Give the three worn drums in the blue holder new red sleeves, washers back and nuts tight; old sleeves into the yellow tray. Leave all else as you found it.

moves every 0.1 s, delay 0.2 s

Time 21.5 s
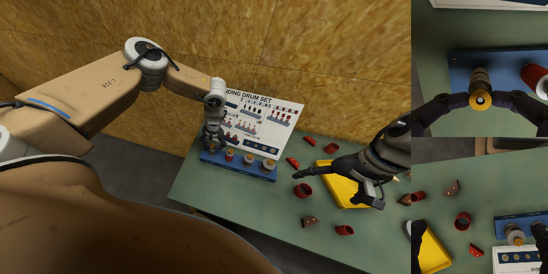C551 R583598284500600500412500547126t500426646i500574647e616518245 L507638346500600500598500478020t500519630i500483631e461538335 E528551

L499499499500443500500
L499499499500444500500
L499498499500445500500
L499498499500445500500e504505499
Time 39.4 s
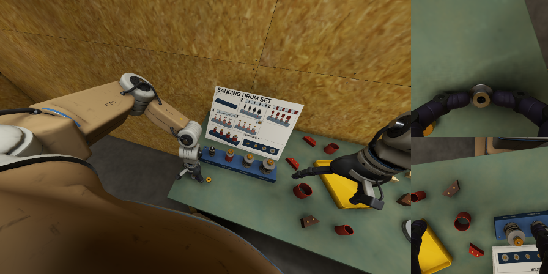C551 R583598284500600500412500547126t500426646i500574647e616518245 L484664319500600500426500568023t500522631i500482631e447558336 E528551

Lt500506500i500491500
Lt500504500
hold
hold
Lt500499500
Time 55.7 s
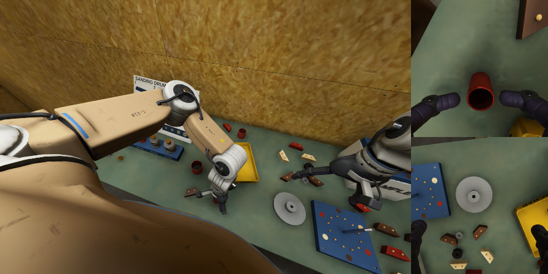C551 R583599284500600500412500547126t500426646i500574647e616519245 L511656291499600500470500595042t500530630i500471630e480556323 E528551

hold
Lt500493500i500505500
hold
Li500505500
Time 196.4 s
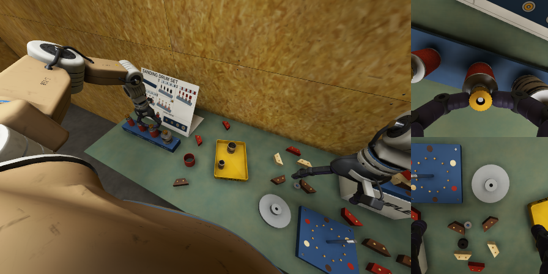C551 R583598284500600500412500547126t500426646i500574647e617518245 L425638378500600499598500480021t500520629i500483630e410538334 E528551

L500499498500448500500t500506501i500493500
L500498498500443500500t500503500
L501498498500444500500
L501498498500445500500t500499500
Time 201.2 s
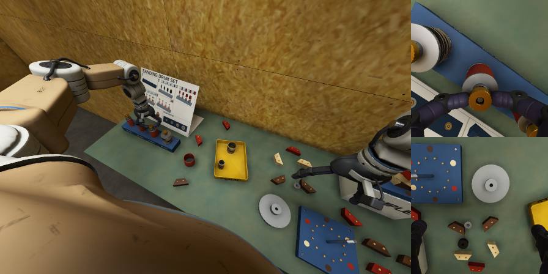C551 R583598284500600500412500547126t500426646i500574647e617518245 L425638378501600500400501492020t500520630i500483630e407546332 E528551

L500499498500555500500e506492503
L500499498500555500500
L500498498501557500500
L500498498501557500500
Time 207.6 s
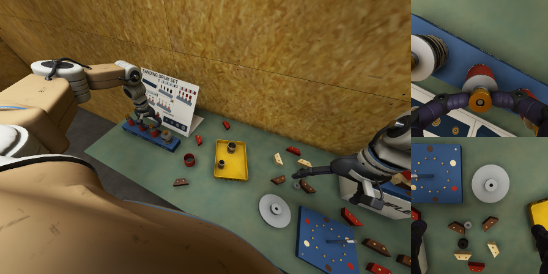C551 R583598284500600500412500547126t500426646i500574647e617518245 L426639378500600500400500504021t500520629i500483630e408546333 E528551

L501498498501555500500
L501498498500555500500e507492504
L501498498500556500500
L501497499500555500500
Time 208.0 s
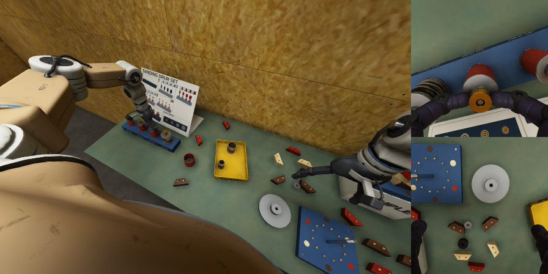C551 R583598284500600500412500547126t500426646i500574647e617518245 L426639378500600500436500577021t500520629i500483630e408544333 E528551

L501498498500556500500
L501498498501556500500
L501498498501557500500
L500498498500555500500
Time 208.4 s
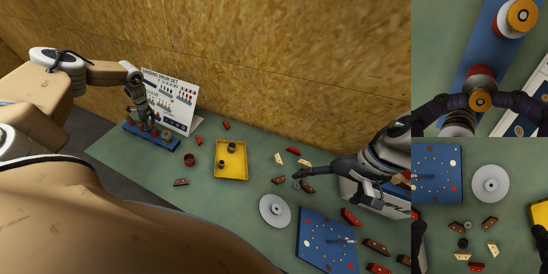C551 R583598284500600500412500547126t500426646i500574647e617518245 L426639378500600499513501599021t500520629i500483630e410541334 E528551

L501498498500555500500e505500502
L501498498500556500500e503504500
L501498498500556500500
L501498498500557500500t500496498i500507497e504502501
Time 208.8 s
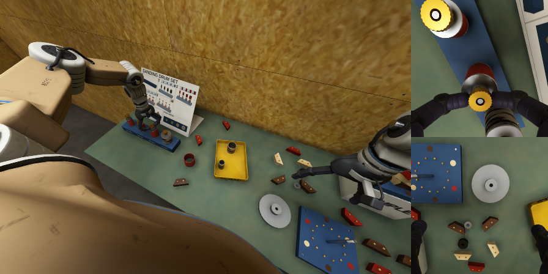C551 R583598284500600500412500547126t500426646i500574647e617518245 L426639378500600499575500566020t500520629i500483630e410539334 E528551

L501498498501556500500t500499499i500503499
L501498498501548500500t500501500i500499500
L501498498500512500500t500503500i500497500
L501498498500470500500t500506501i500496500
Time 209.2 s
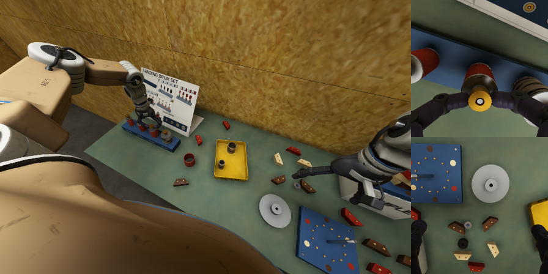C551 R583598284500600500412500547126t500426646i500574647e617518245 L426639378500600500598500480022t500520629i500482630e410539334 E528551

L500498498500451500500i500494500
L499498498500446500500i500495500
L500498498500446500500i500497500
L500498498500446500500
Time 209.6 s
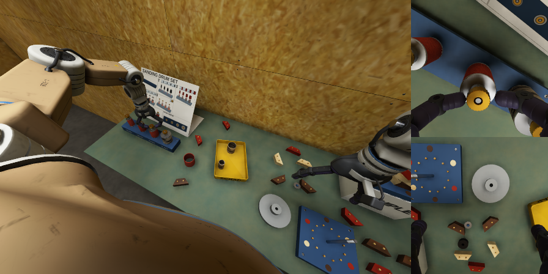C551 R583598284500600500412500547126t500426646i500574647e617518245 L426639378500600500599500510031t500525630i500477631e409540334 E528551

L500499498500446500500t500499500i500501500
L500499498500447500500
L500498498500447500500
L500498498500447500500
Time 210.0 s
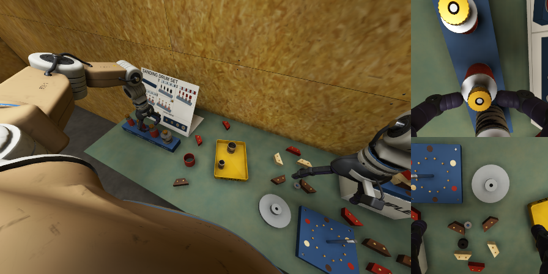C551 R583598284500600500412500547126t500426646i500574647e617518245 L426639378500600500554500584034t500526630i500475631e408543333 E528551

L501498497500448500500
L501498497500447500500
L501498498500446500500
L500498498499447500500
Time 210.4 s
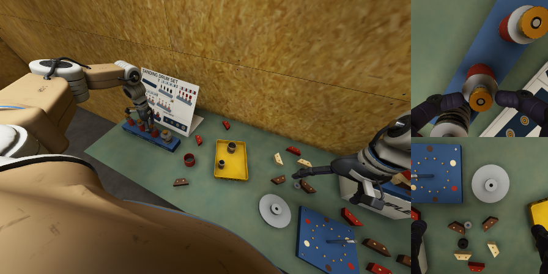C551 R583598284500600500412500547126t500426646i500574647e617518245 L426639378500600500478500598033t500525630i500475631e408546332 E528551

L500498498499446500500
L501498498500446500500
L501498498500446500500e504503501
L500498498500448500500
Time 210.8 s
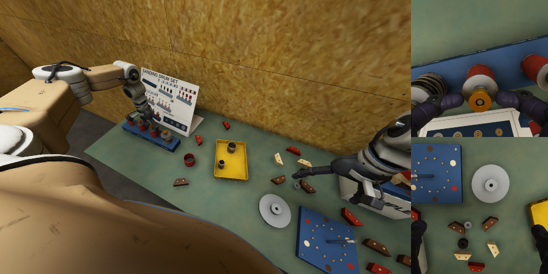C551 R583598284500600500412500547126t500426646i500574647e617518245 L426639378500600500415500552033t500525630i500475631e408548332 E528551

L501498498500448500500
L500499497500446500500
L500498498500446500500
L500498498500446500500
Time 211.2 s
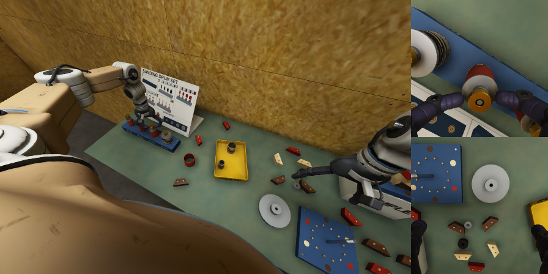C551 R583599284500600500412500547126t500426646i500574647e617518245 L426639378500600500403500478033t500525630i500475631e408550332 E528551

L501498498500446500500e504500502
L501498498500446500500t500496500i500505500
L501497498500447500500e503499501
L500498497500451500500t500496500i500505500
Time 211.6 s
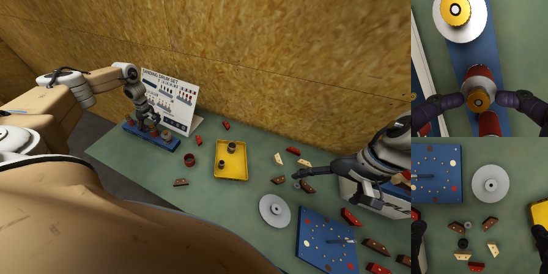C551 R583598284500600500412500547126t500426646i500574647e617518245 L426639378500600500449500414033t500525630i500475631e408552331 E528551

L500498498500469500500t500497500i500505500
Li500500499
Lt500497500
Lt500501499i500503498
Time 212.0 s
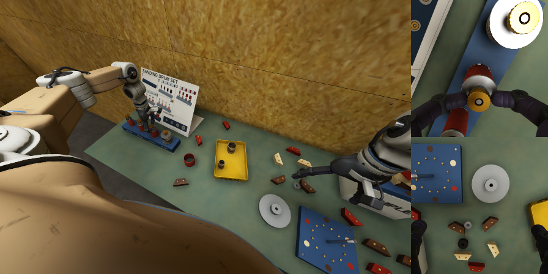C551 R583598284500600500412500547126t500426646i500574647e617518245 L426639378500600500503500400023t500520630i500480631e408552331 E528551

L500498498500504500500t500499498i500509497
L500498498500522500500t500495497i500514495
L501498497501542500500t500492496i500516493
L501498497501551500500
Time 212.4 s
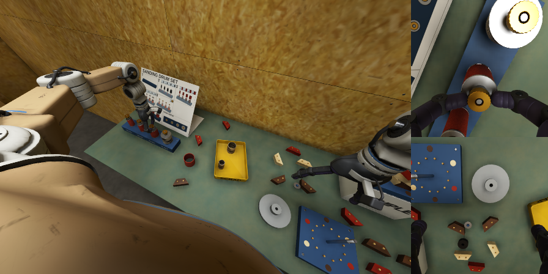C551 R583598284500600500412500547126t500426646i500574647e617518245 L426639378500600500497500400022t500520629i500481630e408552331 E528551

L500498497500554500500t500491496i500515493
L500498497500553500500
L500498498500553500500e504491502
L500498498501554500500
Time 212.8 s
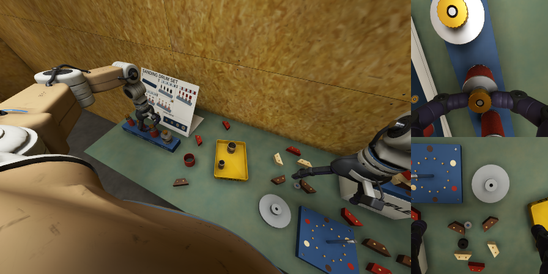C551 R583598284500600500412500547126t500426646i500574647e617518245 L426639378500600500430500428020t500519629i500482630e408550332 E528551

L500498498501554500500
L500498498500553500500
L501498498500554500500
L501498499500553500500
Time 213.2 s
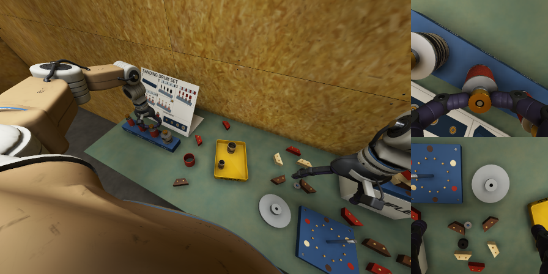C551 R583598284500600500412500547126t500426646i500574647e617518245 L426639378500600500400500500020t500519629i500483630e407547332 E528551

L501498498500552500500
L501498498501554500500
L501498498501553500500
L501498498500554500500
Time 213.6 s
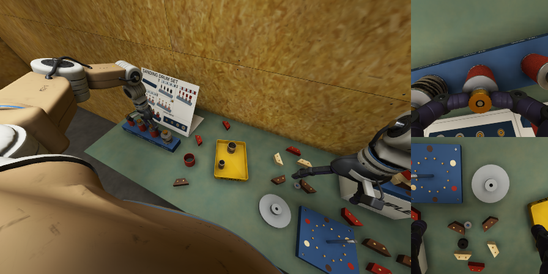C551 R583598284500600500412500547126t500426646i500574647e617518245 L426639378500600499429501571019t500519629i500483630e408545333 E528551

L502498498500554500500
L502498498501554500500
L502498497501553500500
L501498497500553500500e507492504
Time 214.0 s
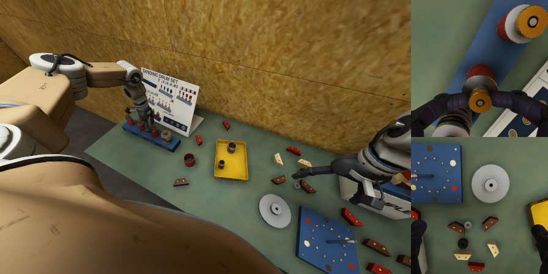C551 R583598284500600500412500547126t500426646i500574647e617518245 L426639378500600500502500600020t500519629i500483630e409543333 E528551

L501498497500553500500
L501498498500554500500
L501498498501554500500e503500501
L501498498501552500500
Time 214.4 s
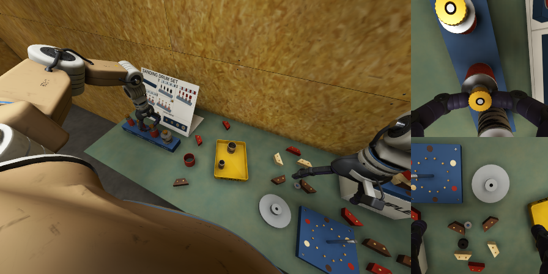C551 R583598284500600500412500547126t500426646i500574647e617518244 L426639378500600499573500569019t500519629i500483630e410540334 E528551

L501498498500553500500
L501498498500553500500
L501498498501550500500
L501498498501531500500
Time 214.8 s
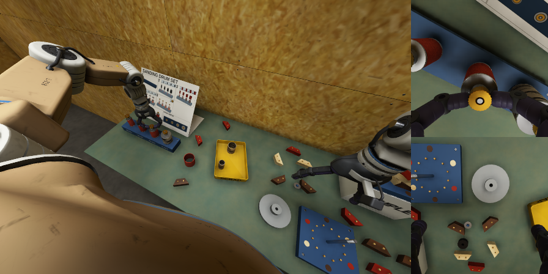C551 R583598284500600500412500547126t500426646i500574647e617518245 L426639378500600499600500497019t500519629i500483630e410539334 E528551

L501498498500513500500
hold
hold
Lt500494497i500511495
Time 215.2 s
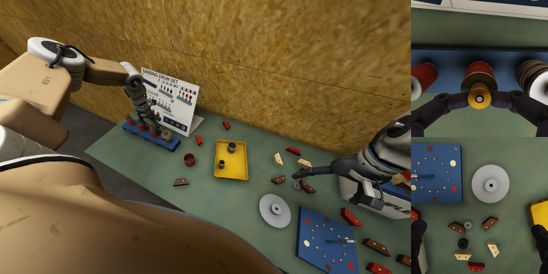C551 R583598284500600500412500547126t500426646i500574647e617518245 L425639378500600500592500460019t500518629i500483630e411537334 E528551

Lt500498499i500504499
Lt500501500i500499500
Lt500503500i500497500
Lt500505500i500496499
L501498499t500513500i500488499
Lt500509501i500488500
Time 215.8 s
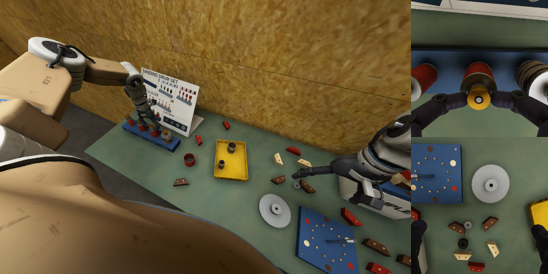C551 R583598284500600500412500547126t500426646i500574647e617518245 L426639378500600500592500460024t500521629i500480631e411537335 E528551

Li500492501
L500496498i500498500
L500487498i500501500
L502478497500502500500
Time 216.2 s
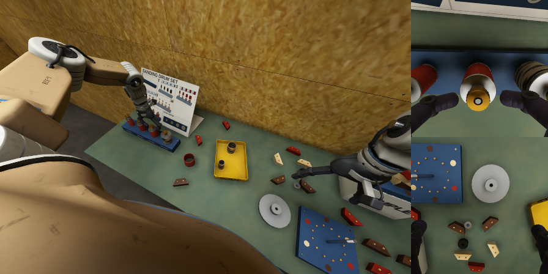C551 R583598284500600500412500547126t500426646i500574647e617518245 L426639378500600500592500460045t500531630i500469631e411537334 E528551

L508477494500506500500
L515481490500510500500
L525489485500514500500
L533495482500517500500
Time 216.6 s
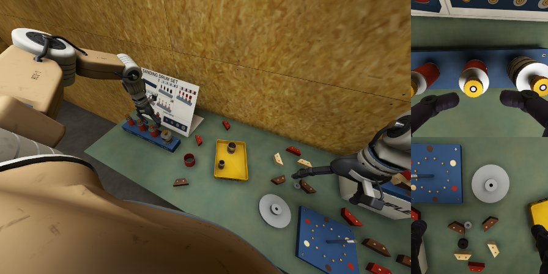C551 R583598284500600500412500547126t500426646i500574647e617518245 L428632377500600500589500455044t500531630i500470630e409533334 E528551

L535499481500517500500
L531502483500514500500
L520510488499509500500
L510517493499505500500
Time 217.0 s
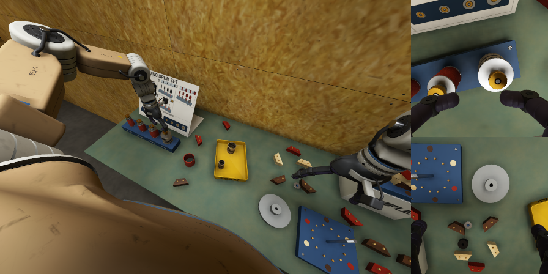C551 R583598284500600500412500547126t500426646i500574647e617518245 L441630370500600501576501435044t500531630i500470630e411530334 E528551

L504518496
L501514498
hold
L500501498
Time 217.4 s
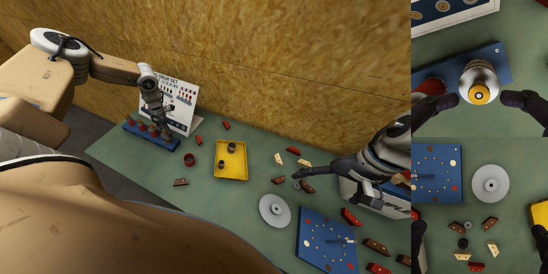C551 R583598284500600500412500547126t500426646i500574647e616518245 L445637368499600499571500430044t500531630i500470630e415533336 E528551

hold
hold
L500497500
L501497501t500493500i500505500
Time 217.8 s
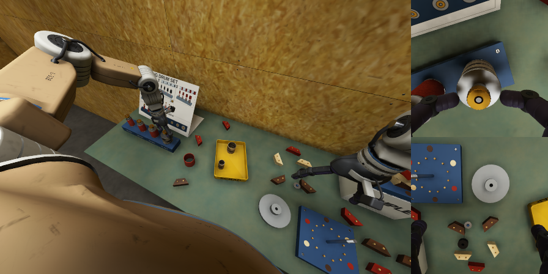C551 R583598284500600500412500547126t500426646i500574647e617518245 L445639368500600500571500430044t500531630i500470630e416535336 E528551

hold
Li500505500
Lt500497499i500505500
Li500505500
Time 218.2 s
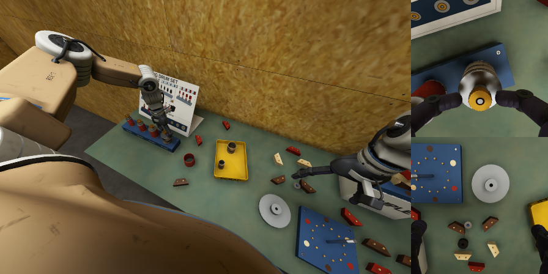C551 R583598284500600500412500547126t500426646i500574647e617518245 L445639368500600500571500430036t500526630i500473630e416534336 E528551

Lt500498500i500505500
Lt500498500i500505500
Lt500497500i500505500
Lt500497500i500505500
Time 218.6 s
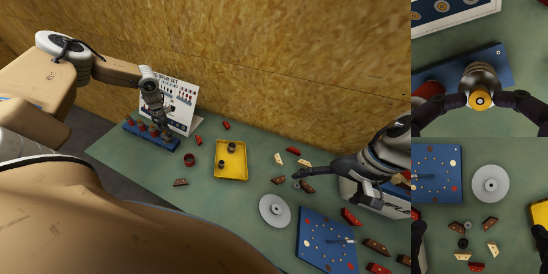C551 R583598284500600500412500547126t500426646i500574647e617518245 L445639368500600500571500430027t500522630i500479630e416534336 E528551

Lt500501500i500501500
Lt500498498i500505497
Lt500494496i500510494
L501498498500497500500t500492496i500514493
L501498498500478500500i500513494
L501498498501456500500t500492497i500514494
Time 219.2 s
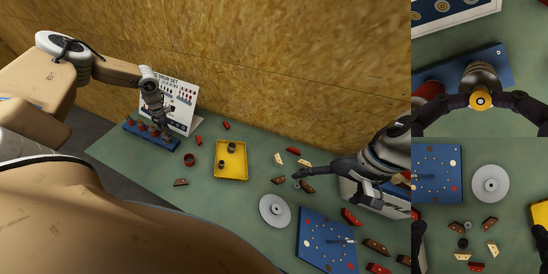C551 R583598284500600500412500547126t500426646i500574647e617518245 L445639368500600500571500430021t500520629i500483630e416535336 E528551

L501497498501446500500
L500498498500445500500
L500498499500445500500t500492496
L501498499500443500500
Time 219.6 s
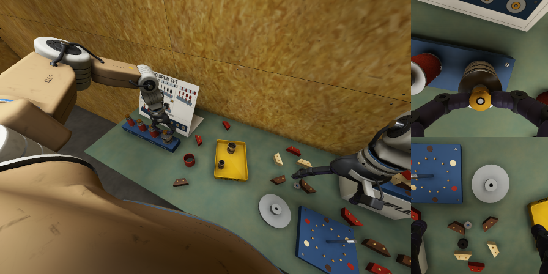C551 R583598284500600500412500547126t500426646i500574647e617518245 L446639368500600500599500486019t500520629i500483630e414537336 E528551

L501498498500444500500
L501498499500444500500
L501498499500444500500
L501498499500445500500
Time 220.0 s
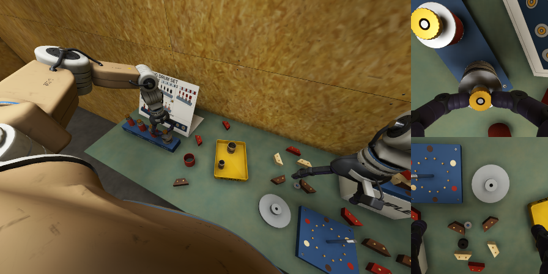C551 R583598284500600500412500547126t500426646i500574647e617518245 L445639368500600500577500564019t500519629i500483630e413540335 E528551

L500498499500445500500
L500498499500444501500
L501498499500444501500e504505501
L501498499500444500500
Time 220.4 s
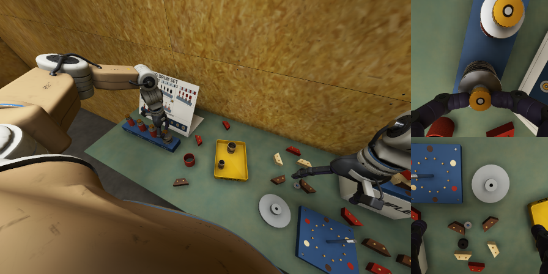C551 R583598284500600500412500547126t500426646i500574647e617518245 L445638368500600500506500600019t500519629i500483630e412544335 E528551

L500498499500444500500
L500498499500443500500
L500498498500445500500
L500498498500445500500e502503500
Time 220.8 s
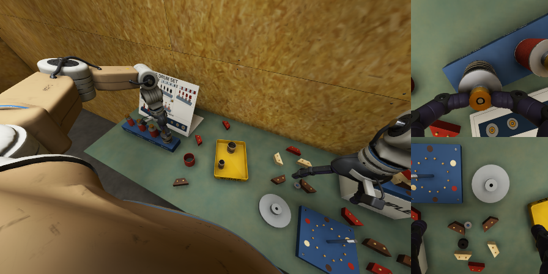C551 R583598284500600500412500547126t500426646i500574647e616518245 L446638369500600500430500571019t500519629i500483630e411546334 E528551

L500498498500444500500
L500498498500445500500e503501501
L500498498500445500500
L500498499500445500500
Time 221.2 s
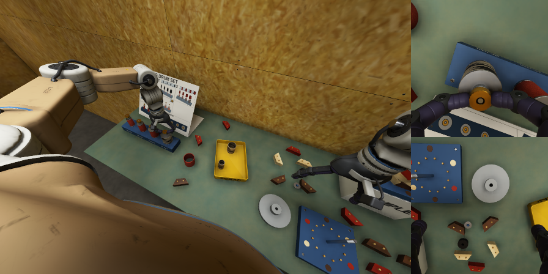C551 R583598284500600500412500547126t500426646i500574647e616518245 L446638368500600500400500497019t500519629i500483630e411548334 E528551

L500498498500444500500e503499501
L500498498500444500500
L500498498500444500500e503498501
L500498498500443500500t500494498i500511495
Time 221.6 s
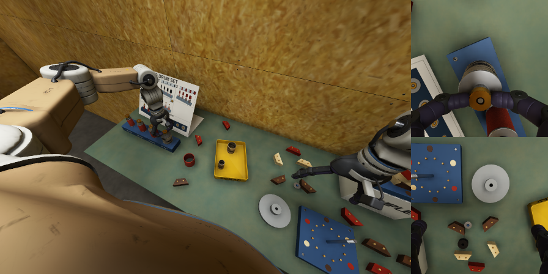C551 R583598284500600500412500547126t500426646i500574647e616518245 L446638368500600500434500425019t500519629i500483630e411548333 E528551

L500498498500445500500t500498499i500504498
L500498498500451500500t500501500i500499500e503502501
L500498498500490500500t500503500i500497500
L500498498500532500500t500505500i500496500
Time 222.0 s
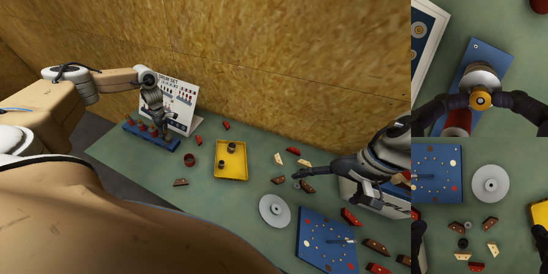C551 R583598284500600500412500547126t500426646i500574647e617518245 L446638368500600500510500401021t500520630i500483630e411549333 E528551

L500498498500552500500t500507500i500493500
L501498498501556500500t500503500i500493500
L501498499501555500500i500496500
L500499498500556500500i500499500
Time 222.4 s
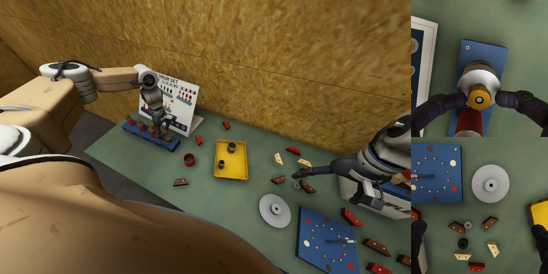C551 R583598284500600500412500547126t500426646i500574647e617518245 L445638368500600500467500406033t500526630i500477631e411548334 E528551

L500498498500555500500e505492504
L501498499500556500500
L501498499500556500500
L501498498500556500500
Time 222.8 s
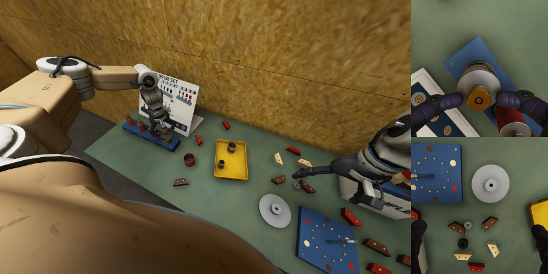C551 R583598284500600500412500547126t500426646i500574647e617518245 L445638368500600500413500451035t500526630i500474631e411545334 E528551

L500498498500556500500
L500498498500555500500
L500498498500555500500e506491502
L501498498500556500500
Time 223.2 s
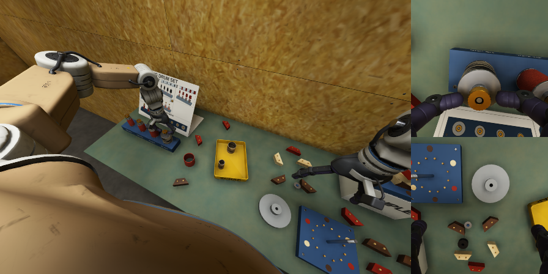C551 R583598284500600500412500547126t500426646i500574647e617518245 L445638368500600500409500541035t500526630i500474631e412542335 E528551

L501498499501556500500
L500498499501555500500
L500498498500555500500
L500498498500556500500
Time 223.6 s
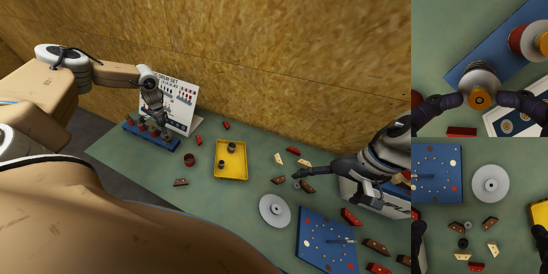C551 R583598284500600500412500547126t500426646i500574647e616518245 L446638368500600500468500595035t500526630i500474631e413540335 E528551

L500498498500555500500
L501498498501556500500
L500498499501556500500
L500498499500555500500e504501502
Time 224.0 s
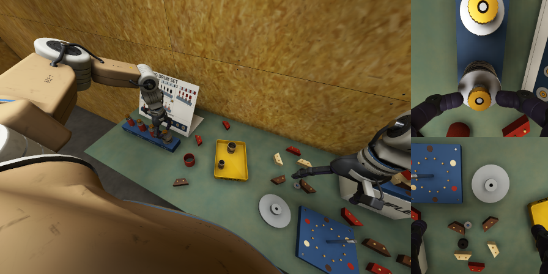C551 R583598284500600500412500547126t500426646i500574647e617518245 L445638368500600499539501592035t500526630i500474631e414537336 E528551

L500498498500556500500e501505501
L500499498500555500500
L501498499500555500500e504501502
L501498499500556500500t500495501i500505500
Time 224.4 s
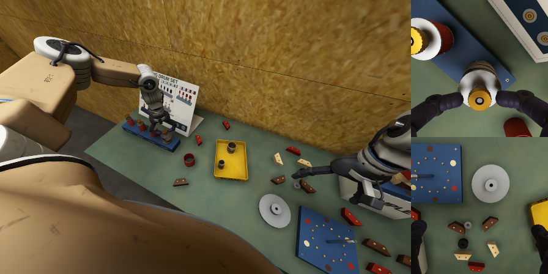C551 R583598284500600500412500547126t500426646i500574647e616518245 L445638368500600500597500523035t500526630i500474631e414537336 E528551

L500498498500557500500
L500497498500553500500t500496500i500505500
L500498498500532500500t500498500i500505500
Lt500498500i500505500
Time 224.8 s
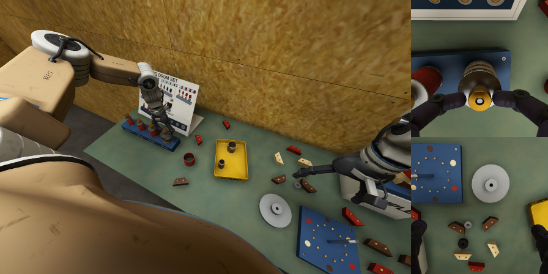C551 R583597284500600500412500547126t500426646i500574647e616517245 L446637368500600500583500445026t500522630i500478631e415534336 E528551

Lt500497500i500505500
L501499498500500500500t500500499i500503498
L501499498500497500500t500497497i500508495
L500498498501477500500t500494496i500512493
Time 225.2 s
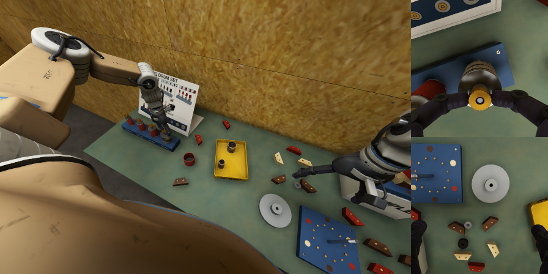C551 R583597284500600500412500547126t500426646i500574647e616517245 L445637368500600500571500430022t500520631i500482631e416533336 E528551

L500498498501456500500
L500498498500446500500t500493497i500511495
L501498498500445500500i500511496
L501498498500444500500i500510496
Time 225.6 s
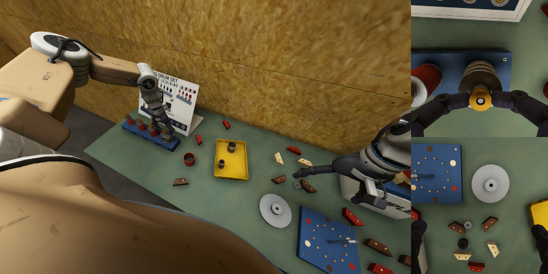C551 R583597284500600500412500547126t500426646i500574647e616517245 L445637368500600500594500466020t500520629i500483630e415535336 E528551

L501497499500443500500t500494498
L501498499500444500500
L500498499500445500500
L500498499500445500500
